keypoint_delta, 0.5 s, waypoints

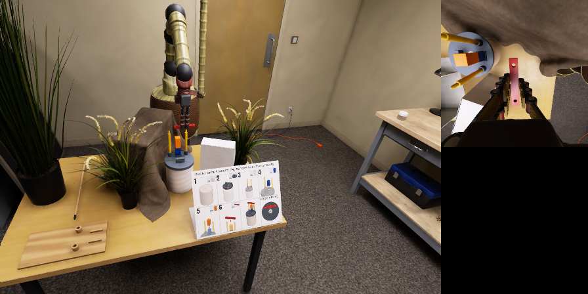R -148 643 1204, 0 100 -1, -31 1 95, 17. Base. Camera 943, 4 54 84, 100 -7 0

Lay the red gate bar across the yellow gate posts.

R496423405496500509501500492
